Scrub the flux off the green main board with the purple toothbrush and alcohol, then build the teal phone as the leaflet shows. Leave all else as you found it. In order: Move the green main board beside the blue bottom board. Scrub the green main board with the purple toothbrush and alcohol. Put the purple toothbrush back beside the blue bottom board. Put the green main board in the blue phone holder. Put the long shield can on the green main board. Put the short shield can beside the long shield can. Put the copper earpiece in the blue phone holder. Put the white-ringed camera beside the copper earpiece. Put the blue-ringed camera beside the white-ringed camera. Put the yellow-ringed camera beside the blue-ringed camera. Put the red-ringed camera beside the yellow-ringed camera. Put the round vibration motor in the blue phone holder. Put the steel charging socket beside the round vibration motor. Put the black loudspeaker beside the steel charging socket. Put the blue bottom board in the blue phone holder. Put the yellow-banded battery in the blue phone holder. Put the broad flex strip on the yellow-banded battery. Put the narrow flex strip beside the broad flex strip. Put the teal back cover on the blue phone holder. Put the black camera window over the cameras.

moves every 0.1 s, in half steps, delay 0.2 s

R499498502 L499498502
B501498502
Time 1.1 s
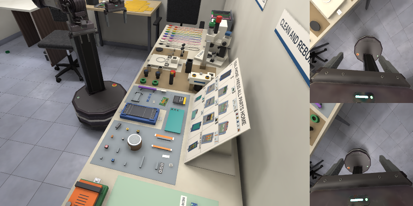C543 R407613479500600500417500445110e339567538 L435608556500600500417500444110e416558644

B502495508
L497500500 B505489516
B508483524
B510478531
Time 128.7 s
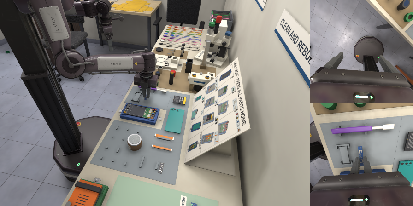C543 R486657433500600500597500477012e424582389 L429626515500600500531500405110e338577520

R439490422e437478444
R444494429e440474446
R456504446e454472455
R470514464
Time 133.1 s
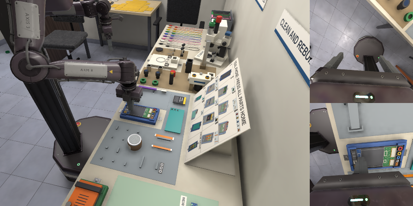C543 R469658412500600500597500476000e405575371 L428626515500600500531500405110e338577520

R525470510500520500540
R557474521500542500540
R581492532500560500540
R596500539500570500540
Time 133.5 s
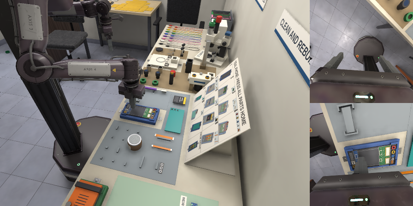C543 R473654413500600500594500465000e406577374 L428626515500600500531500405110e338577520

R601500540498572499540e568520582
R599500538498574499537
R596500539500574500500
R598500537501574498500
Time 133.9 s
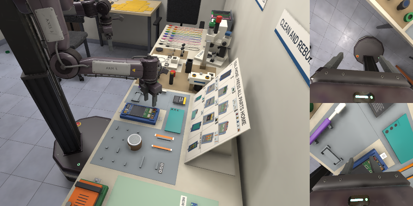C543 R495655421500600500563500423055e420583392 L429626515500600500531500405110e338577520

R599500536500572497500
R597500534498572499500
R594502532498568499500
R573512526500554497500
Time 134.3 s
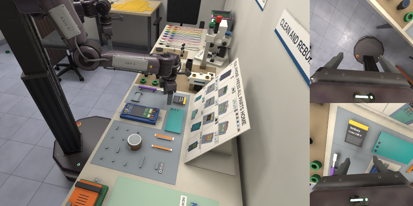C543 R516655430499600500513501401071e436581403 L428626515500600500531500405110e338577520

R549518515500536497500
R524514506500518497500
R506504499500506497500
hold
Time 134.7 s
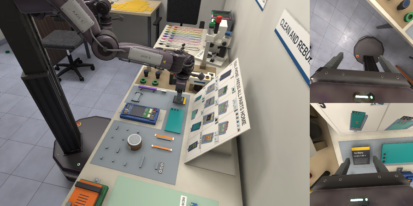C543 R531658435499600500477500403071e450575410 L429626515500600500531500405110e338577520

hold
hold
R500498500
R500502500
R499512502
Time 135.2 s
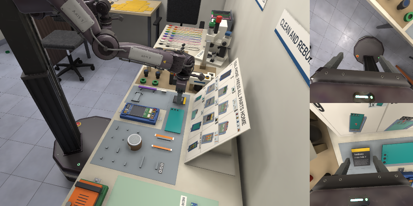C543 R531658435500600500476500403071e451574410 L428626515500600500531500405110e338577520

R497516500500500500497
R497512500
R498506499
hold
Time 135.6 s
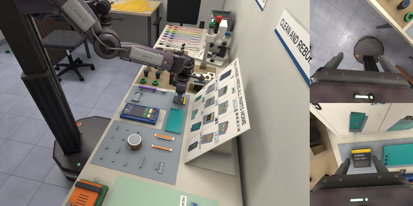C543 R531661435500600500476500403071e452573411 L428626515500600500531500405110e338577520

hold
R497498500500500500497
hold
R497496500500500500497
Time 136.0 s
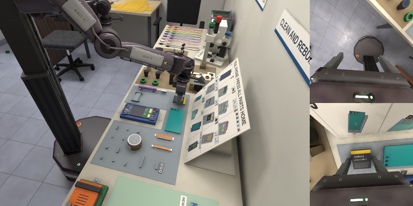C543 R531662435500600500476500403068e453573411 L428626515500600500531500405110e338577520

hold
R497498500498500499497
hold
R497498500500500500497
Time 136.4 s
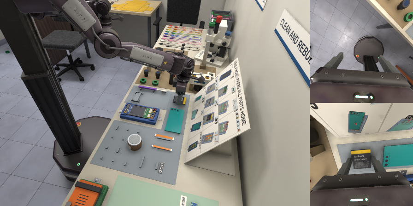C543 R531662435500600500476500403062e453573411 L428626515500600500531500405110e338577520

hold
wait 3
R497498498
hold
hold
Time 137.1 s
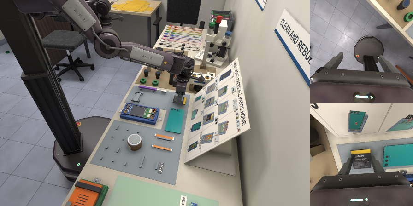C543 R531662435500600500476500403058e453573411 L428626515500600500531500405110e338577520

hold
R488480496
R475466490
R449470478
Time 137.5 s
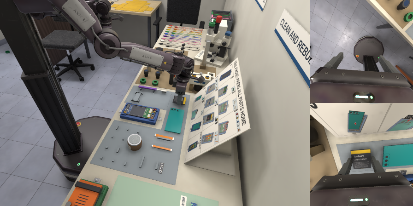C543 R530660434500600500476500403058e451574410 L428626515500600500531500405110e338577520

R423482466
R412488457
R410492456
R409494458
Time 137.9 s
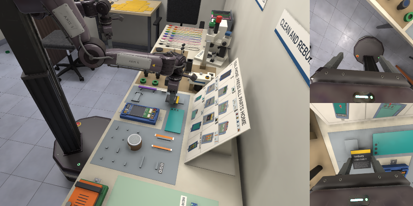C543 R519656429500600500476500403058e439581407 L428626515500600500531500405110e338577520

R409494458e416514488
R411494459
R411496459
R411496459
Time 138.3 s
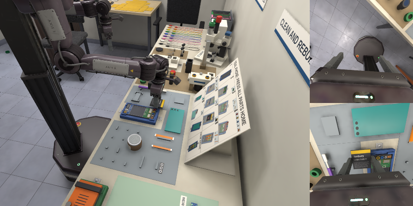C543 R499654419500600500476500403058e418586404 L428626515500600500531500405110e338577520

R418496462
R438508472
R459520481
R482516491
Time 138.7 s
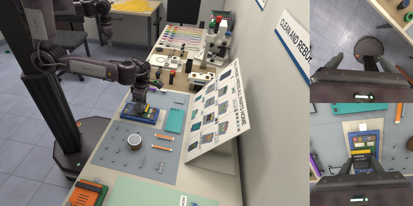C543 R481654411500600500476500403058e400585403 L428626515500600500531500405110e338577520

R494506498
hold
hold
R497500500
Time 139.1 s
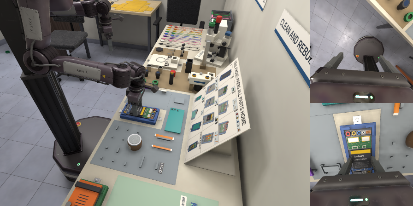C543 R477657409500600500476500403058e395584400 L428626515500600500531500405110e338577520

R500504500
R500504500
R500504500
hold
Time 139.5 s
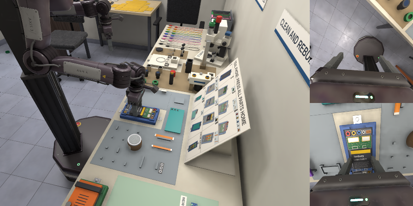C543 R477658409500600500476500403058e395584399 L428626515500600500531500405110e338577520

hold
hold
R497498500500500500505
hold
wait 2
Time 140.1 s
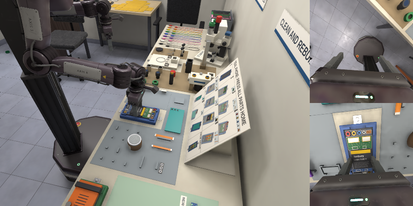C543 R477658409500600500476500403058e396584399 L428626515500600500531500405110e338577520

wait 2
R500496500
R500490500
R497488500
hold
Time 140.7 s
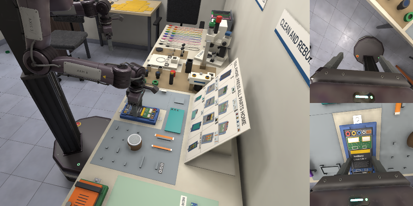C543 R477658409500600500476500403063e396584399 L428626515500600500531500405110e338577520

hold
R497500500500500500468
hold
hold
hold
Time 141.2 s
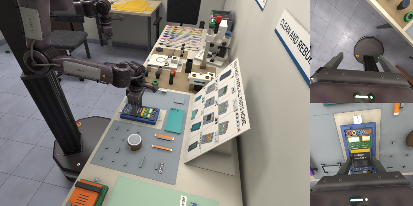C543 R477657409500600500476500403063e395584400 L428626515500600500531500405110e338577520

hold
hold
hold
R498502499
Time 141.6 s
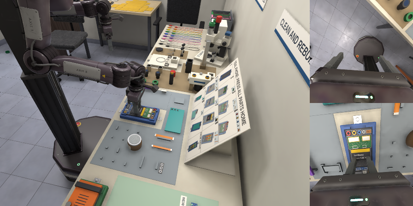C543 R477657409500600500476500403031e395584400 L428626515500600500531500405110e338577520

R498506499
R498506499
R499504502
R499504502
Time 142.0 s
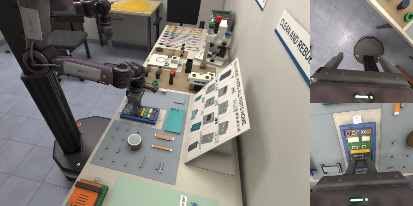C543 R477658409500600500476500403031e395584399 L428626515500600500531500405110e338577520

hold
hold
R504486495500492500540
R514470485500480500540
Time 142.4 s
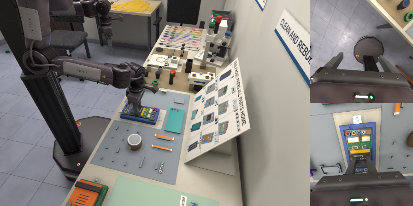C543 R477658409500600500476500403030e395584399 L428626515500600500531500405110e338577520

R528476466500458500540
R539492452500438500540e561504476
R547502445500428500540e572498447
R551502441500426500534
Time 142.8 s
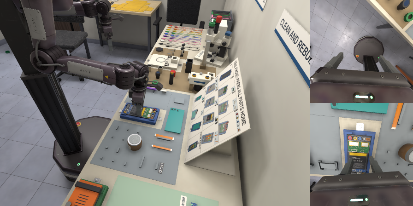C543 R482654404500600500499500400056e399585402 L428626515500600500531500405110e338577520

R551502441500426500500
R551502443500426500500
R548502444500426500500
R547500445500428500500
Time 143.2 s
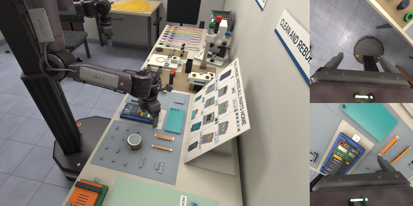C543 R493655391500600500553500415097e415583389 L428626515500600500531500405110e338577520

R549502447500430497500
R546506450500432497500
R532518462500448500500
R520528477500468500500
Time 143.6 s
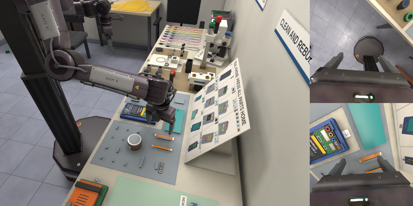C543 R504656379500600500589500455097e428575375 L428626515500600500531500405110e338577520

R507520490498484499500
hold
hold
hold
